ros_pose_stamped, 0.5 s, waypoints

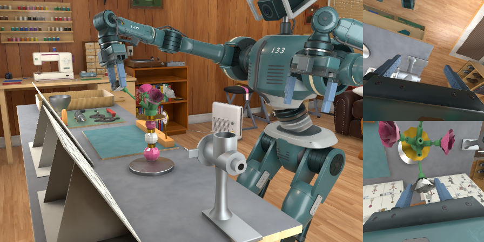R 612 -151 301, -7 27 -96, -10 96 28, 54. L 289 330 289, 20 0 -98, 0 100 0, 110. Base. Camera 1013 921 467, -50 -83 -25, -86 51 0
right_pose: {position: {x: 0.6120, y: -0.1508, z: 0.3009}, orientation: {x: 0.055, y: -0.988, z: -0.139, w: 0.025}}
right_gripper: {position: 0.0541}
left_pose: {position: {x: 0.2888, y: 0.3295, z: 0.2888}, orientation: {x: 0.001, y: 0.995, z: 0.000, w: 0.101}}
left_gripper: {position: 0.1100}
base: {forward: 0.0000, left: 0.0000, turn_left: 0.000}

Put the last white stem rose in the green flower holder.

right_pose: {position: {x: 0.5969, y: -0.1449, z: 0.2894}, orientation: {x: 0.054, y: -0.988, z: -0.141, w: 0.027}}
right_gripper: {position: 0.0442}
base: {forward: 0.0001, left: 0.0000, turn_left: 0.000}
